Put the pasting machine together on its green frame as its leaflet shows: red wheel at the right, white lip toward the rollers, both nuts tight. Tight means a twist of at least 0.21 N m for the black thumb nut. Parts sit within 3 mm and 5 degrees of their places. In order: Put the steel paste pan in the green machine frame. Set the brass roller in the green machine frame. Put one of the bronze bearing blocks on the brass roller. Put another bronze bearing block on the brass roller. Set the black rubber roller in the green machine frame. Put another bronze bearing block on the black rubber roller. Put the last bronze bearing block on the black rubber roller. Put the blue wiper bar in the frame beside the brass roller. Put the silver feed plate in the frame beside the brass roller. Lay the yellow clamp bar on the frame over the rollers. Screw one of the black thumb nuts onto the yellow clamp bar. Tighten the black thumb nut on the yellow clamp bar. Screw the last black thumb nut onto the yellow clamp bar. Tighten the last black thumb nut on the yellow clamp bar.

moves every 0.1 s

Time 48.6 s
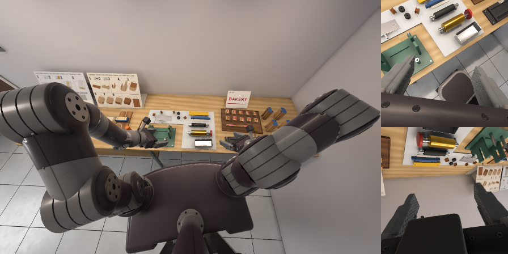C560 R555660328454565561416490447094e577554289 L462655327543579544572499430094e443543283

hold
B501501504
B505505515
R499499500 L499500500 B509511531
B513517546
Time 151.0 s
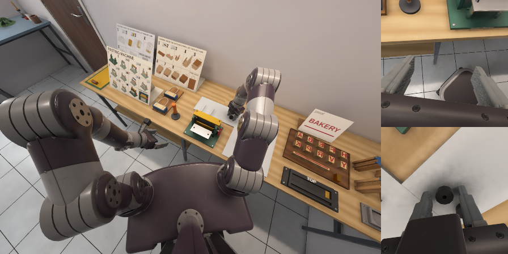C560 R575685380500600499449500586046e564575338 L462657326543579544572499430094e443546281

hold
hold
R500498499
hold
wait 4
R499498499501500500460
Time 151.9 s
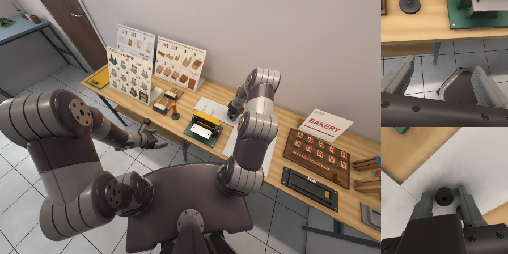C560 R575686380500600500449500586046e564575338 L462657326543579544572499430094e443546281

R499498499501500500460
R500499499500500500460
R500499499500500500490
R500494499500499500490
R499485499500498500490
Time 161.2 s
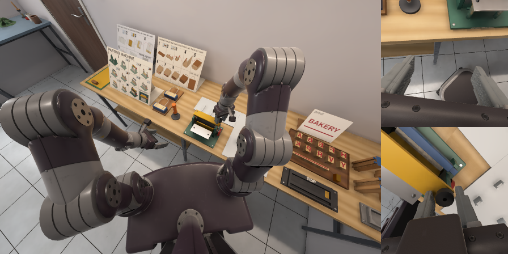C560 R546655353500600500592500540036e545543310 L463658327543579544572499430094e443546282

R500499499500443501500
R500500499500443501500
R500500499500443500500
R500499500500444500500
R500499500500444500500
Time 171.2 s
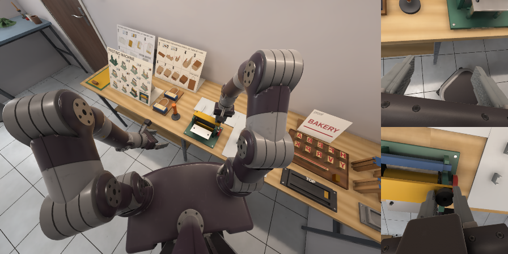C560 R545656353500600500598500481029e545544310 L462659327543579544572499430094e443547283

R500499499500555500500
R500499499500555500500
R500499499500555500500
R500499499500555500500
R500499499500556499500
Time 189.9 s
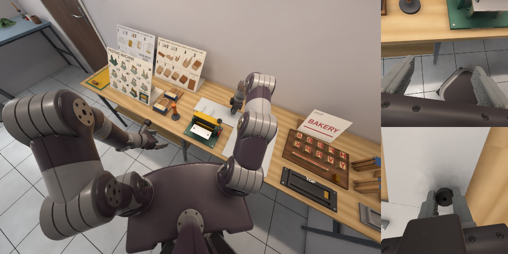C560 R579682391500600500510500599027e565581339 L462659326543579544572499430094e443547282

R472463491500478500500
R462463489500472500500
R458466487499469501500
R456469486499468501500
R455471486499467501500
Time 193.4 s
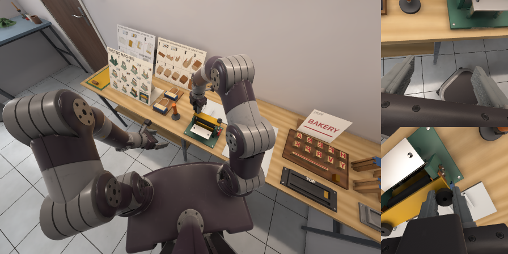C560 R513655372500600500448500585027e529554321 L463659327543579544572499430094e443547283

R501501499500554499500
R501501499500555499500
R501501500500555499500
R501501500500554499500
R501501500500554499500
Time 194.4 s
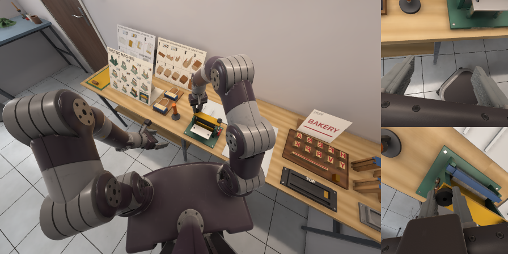C560 R513655372500600500599500516027e529554321 L463659327543579544572499430094e443547283

R501501500500554499500
R501501500500554499500
R501501500500555499500
R501501500501555499500
R501501500501555499500
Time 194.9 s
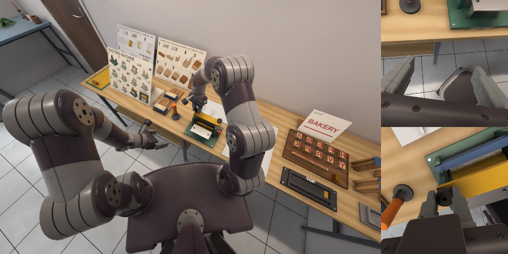C560 R513655372500600500575500434027e529554321 L463659327543579544572499430094e443547283

R502501500500554499500
R502501500500554500500
R502501500500555499500
R502501500500555499500
R502501500500554499500
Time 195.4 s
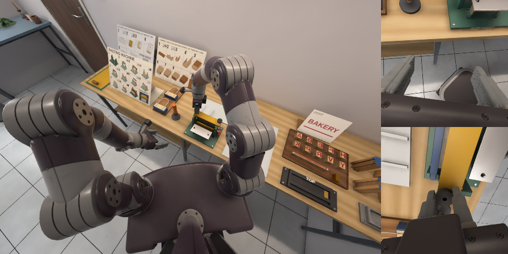C560 R513655372500600500477500403027e530554321 L463659327543579544572499430094e444547283

R502501500500554499500
R502501499500555499500
R502501499500551499500
R502500499500532499500
R502500499500513499500
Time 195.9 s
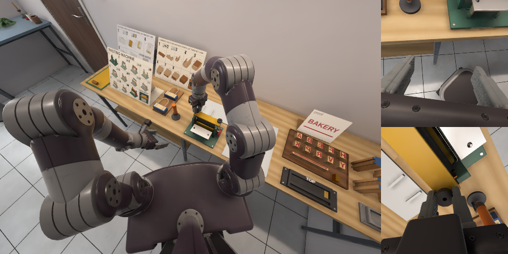C560 R513655372499600500416500446027e530554321 L463659327543579544572499430094e444547283

hold
hold
R501500499500477499510
R501500499500454500509
R501500499500444500500
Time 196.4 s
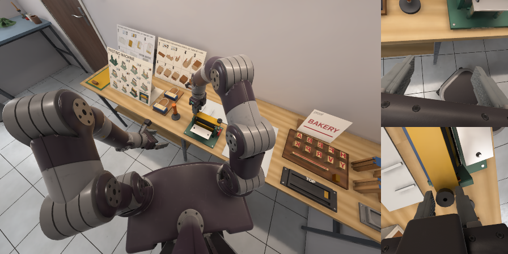C560 R513656372500600500445500417036e529554321 L463659327543579544572499430094e443547283

R501499499500444500500
R501499499500444500500
R500499499500443501500
R500500499500443501500
R501499499500443500500
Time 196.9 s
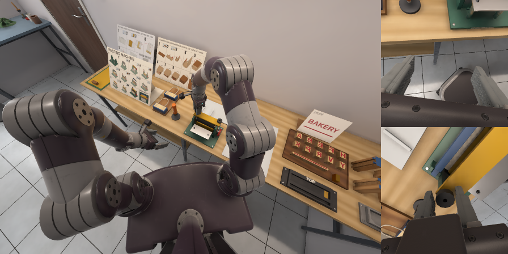C560 R513656372500600500534500406036e529554321 L463659327543579544572499430094e443547283

R501499499500444500500
R500499499500444500500
R500499499499444501500
R500499499499443501500
R501499500500443500500
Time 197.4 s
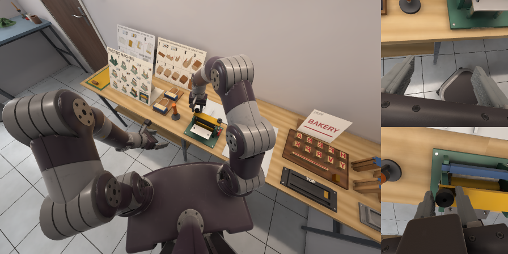C560 R513656371500600500598500480036e529554321 L463659327543579544572499430094e443547283

R501500499500443500500
R500499499500443500500
R500499499500444501500
R500499499500444501500
R501500499500443500500
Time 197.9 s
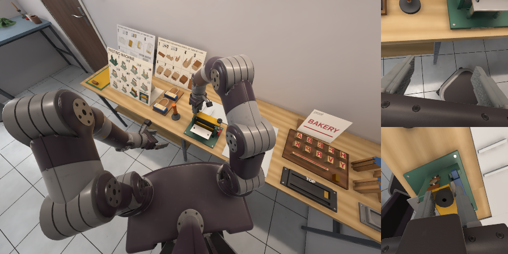C560 R513656371500600500559500581036e529554321 L463659327543579544572499430094e443547283

R500499499500443500500
R500499499500444500500
R500499499500444500500
R501499499500444501500
R501499500500443501500
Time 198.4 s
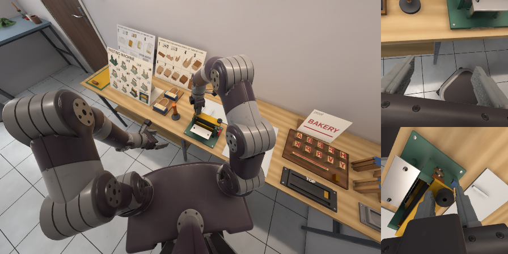C560 R513656371500600500462500592036e529554321 L463659327543579544572499430094e443547283

R501499500500443500500
R500499499500443500500
R500499499500444501500
R500499499500444501500
R500499499500447500500
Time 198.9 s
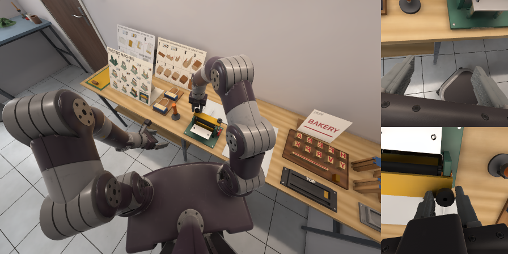C560 R513656372500600500401500515036e529554321 L463659327543579544572499430094e443547283

R500499499500466500500
hold
hold
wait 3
R501500499
hold
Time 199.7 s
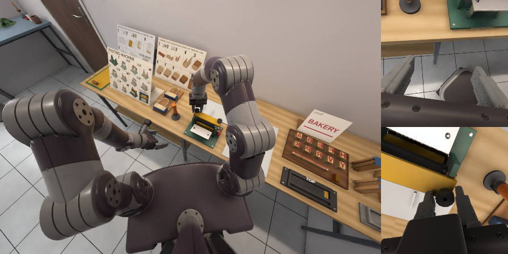C560 R513656372500600500400500495036e529554321 L463659327543579544572499430094e443547283

hold
hold
R500499499500507500464
R500499499500517500500
R502499499501533500500
R502499499501547500500
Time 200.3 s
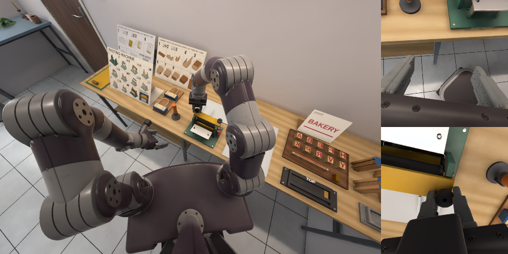C560 R513656371500600500401500512029e530554321 L463659327543579544572499430094e444547283

R502499499500554499500
R502499499500556499500
R501499499500556499500
R501499499500555499500
R501499499500555499500
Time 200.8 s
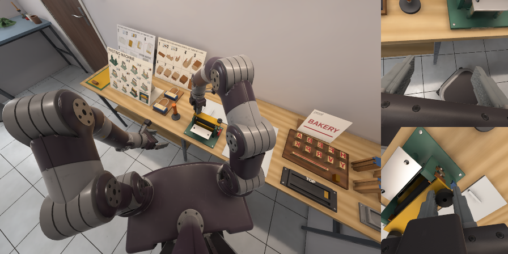C560 R513656371500600500464500593028e529554321 L463659327543579544572499430094e443547283

R501499499500555500500
R501499499500555500500
R501499500500555500500
R501499500500556499500
R501499500500556499500
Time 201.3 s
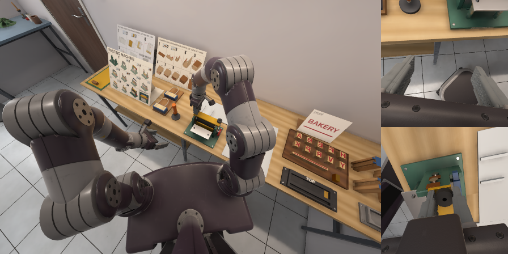C560 R513656371500600500559500581027e529555321 L463659327543579544572499430094e443547283

R501499501500555500500
R501499501501555500500
R501499501501555499500
R501499501500555499500
R501499501501556499500
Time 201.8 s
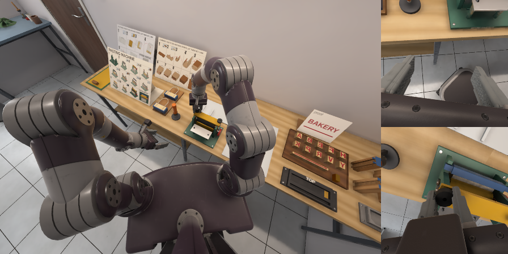C560 R513656371500600499600500493027e529555321 L463659327543579544572499430094e444547283

R502499501501555499500
R502499501501555499500
R502499501501555499500
R503499501501556499500
R503499501500555499500
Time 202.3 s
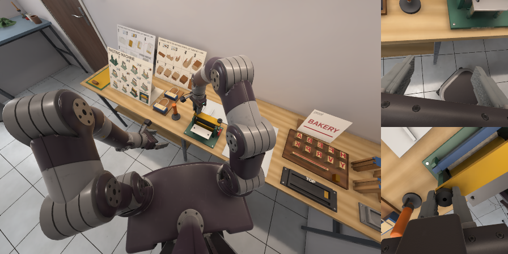C560 R513656371499600500556500417027e530555321 L463659327543579544572499430094e444547283

R503499500500555499500
R503499500500555498500
R503499500500556498500
R503499500500555499500
R503499499500555499500
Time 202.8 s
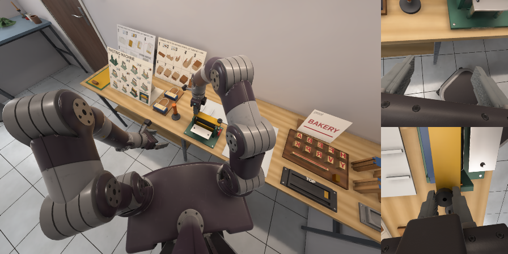C560 R513656372499600500451500413027e530555321 L463659327543579544572499430094e444547283

R503499499500552499500
R503499499500533499500
R503499499500512499500
R503499498500502499500
hold
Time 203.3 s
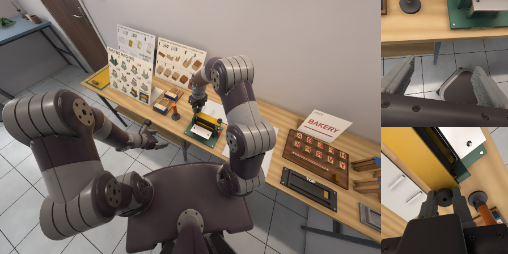C560 R513656372499600500415500447027e530555321 L463659326543579544572499430094e444547282

hold
R501499499500500500500
hold
hold
hold
R501499499500500500500
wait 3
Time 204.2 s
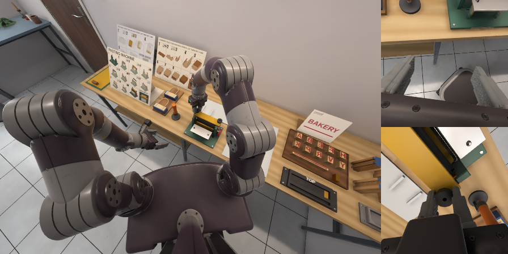C560 R513656372499600500415499448027e530555321 L463659327543579544572499430094e444547282

R501499499500496500510
R502499499500476499509
R502499499500455499500
R501499499500445500500
R500499499500444501500
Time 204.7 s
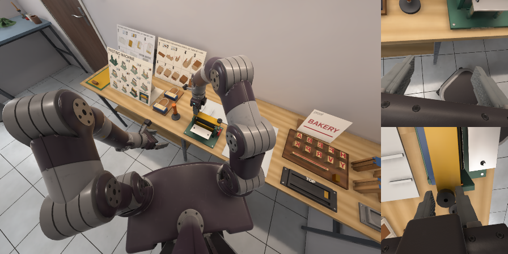C560 R513656372500600500463500407036e529555321 L463659327543579544572499430094e443547283

R500499499500443501500
R501499499500443500500
R501499499500443500500
R500499499499443500500
R500499499499444501500
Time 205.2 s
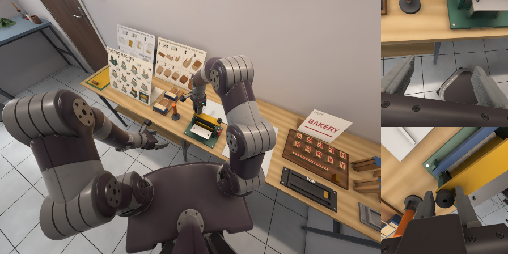C560 R513656372501600500561500421036e529555321 L463659327543579544572499430094e443547283

R500499499500444501500
R501499499500443501500
R500499499500443500500
R500500499500444500500
R500500499500444500500
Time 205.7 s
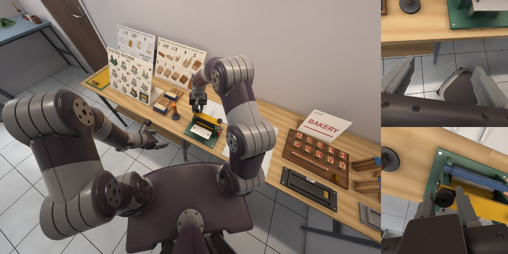C560 R513656372500600500599500511036e529555321 L463659327543579544572499430094e443547283

R501499499500443500500
R501499499500443500500
R501499499500443500500
R500499499499444500500
R500499499499444500500
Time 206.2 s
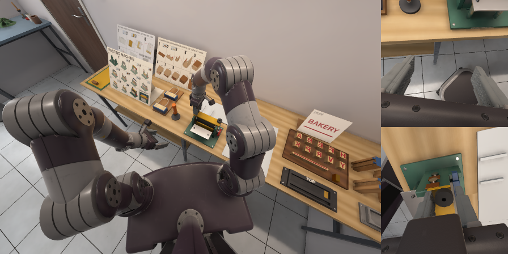C560 R513656372500600500541500591036e529555321 L463659327543579544572499430094e443547283

R500499499500444501500
R500499499500443501500
R501499499500443501500
R501499499500443500500
R500499499500444500500
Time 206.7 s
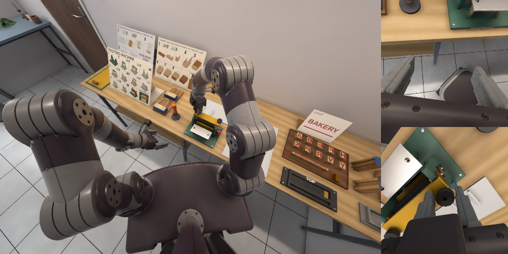C560 R513656371500600500443500582036e529555321 L463659327543579544572499430094e443547283

R500499499500444501500
R500500499500443501500
R501500499500443501500
R500499499500447500500
R500499500500466500500
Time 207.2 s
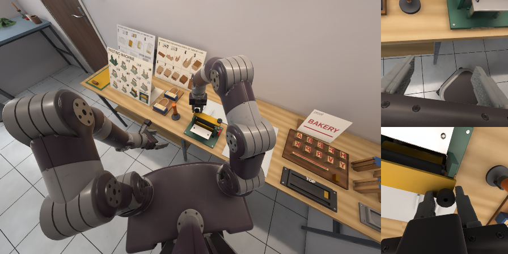C560 R513656371501600500400501498036e529555321 L463659327543579544572499430094e443547283

hold
R501499499
hold
R501499499500502500464
R500499499500508500500
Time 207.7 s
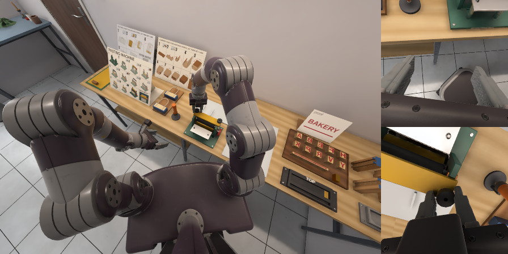C560 R513656372500600500400500495033e529555321 L463659327543579544572499430094e443547283

R500499499501517500500
R502499499501533500500
R502499499500547500500
R501499499500554499500
R501499499500556499500
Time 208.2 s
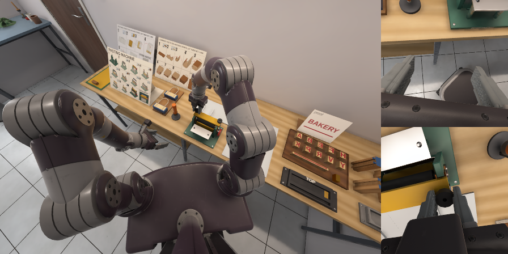C560 R513656371500600500417500555029e530555321 L463659327543579544572499430094e444547282

R501499499500556499500
R501499499500556499500
R501499499500555499500
R501499499500555499500
R501499500500556499500
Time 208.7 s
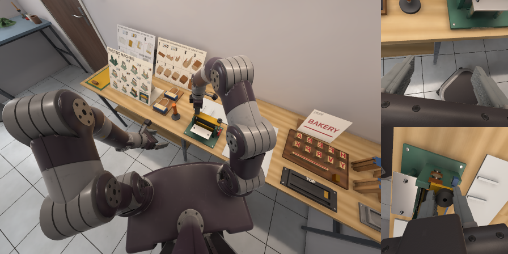C560 R513656371500600500513500599029e529555321 L463659327543579544572499430094e444547283

R501499500500556500500
R501499500500555500500
R501499500500555500500
R501499500500556500500
R501499500500556499500
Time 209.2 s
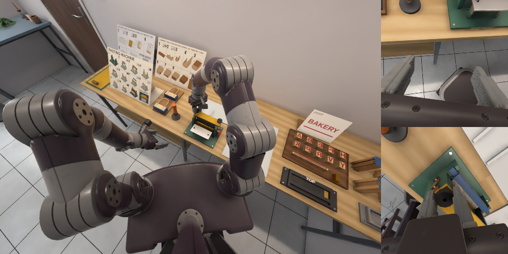C560 R513656371500600500591500542029e530555321 L463659327543579544572499430094e444547283

R501499500500556499500
R501499500501555499500
R502499500501555499500
R502499500501555499500
R502499500501556499500
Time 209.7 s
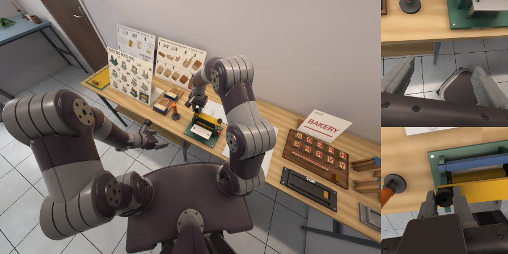C560 R513656371500600500584500446029e530555321 L463659327543579544572499430094e444547283

R502499500501556499500
R502499500500555499500
R502499500500555499500
R502499500500556499500
R502499500501556499500
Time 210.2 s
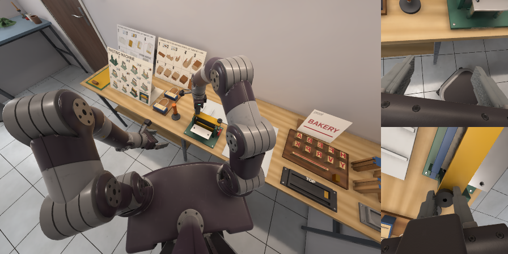C560 R513656372500600500498500400029e530555321 L463659327543579544572499430094e444547283

R502499500501555499500
R502499500501555499500
R502499500500556499500
R502499500500552499500
R502499500501533500500
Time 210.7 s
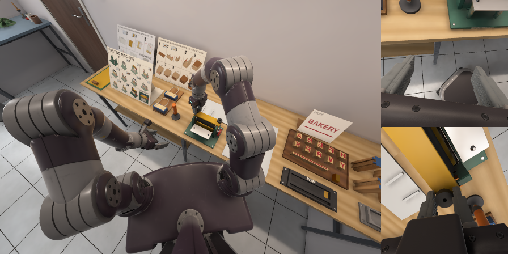C560 R513656372500600499418500443029e530555321 L463659327543579544572499430094e444547283

hold
hold
hold
R501499499500500500500
hold
hold
hold
R501499499500500500500
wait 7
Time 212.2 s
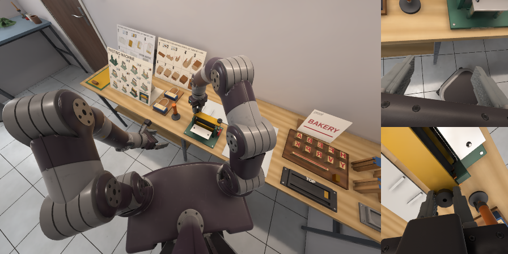C560 R513656371499600500415500448029e530555321 L463659327543579544572499430094e444547282

R501499499500476499510
R502499500500453500507
R501499500500443500500
R501499499500443501500
R500499499500444501500
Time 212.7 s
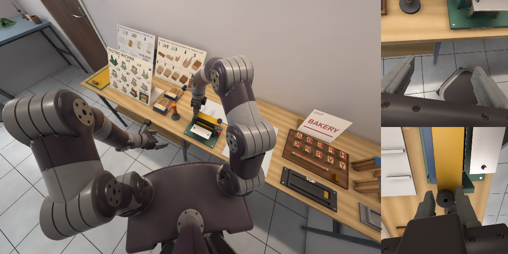C560 R513656371500600500472500404036e529555321 L463659327543579544572499430094e443547282

R500499499500444501500
R500499499500443500500
R500499499500443500500
R500499499500444500500
R501499499500443501500
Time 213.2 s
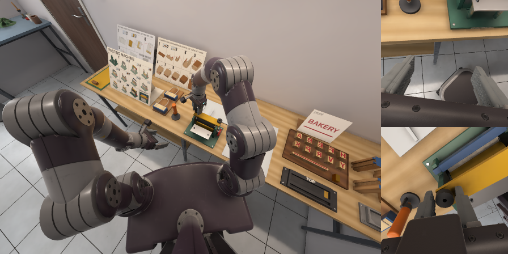C560 R513656371500600500568500427036e529555321 L463659327543579544572499430094e443547283

R501499499499443501500
R501499499499443500500
R500499500500444500500
R500499499500444500500
R500499499500443501500
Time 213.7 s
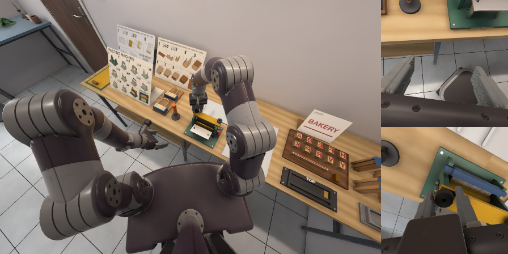C560 R513656372500600500599500511036e529555321 L463659327543579544572499430094e443547282

R500500499500443501500
R501500499500443500500
R501499499500443500500
R500499499500443500500
R500499499500444501500
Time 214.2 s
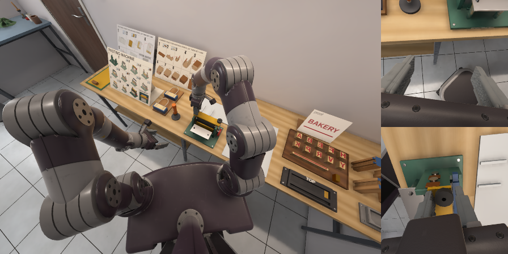C560 R513656371500600500541500591036e529555321 L463659327543579544572499430094e443547283

R500499499500444501500
R501499499500444500500
R501499499500443500500
R500499499500443500500
R500499500500443501500
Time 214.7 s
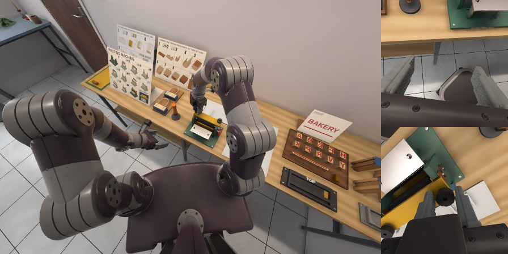C560 R513656371500600500435500576036e529555321 L463659327543579544572499430094e443547283

R500499499500444501500
R501499499500444501500
R500499499500447500500
R500499499500466500500
R500499499500487500500
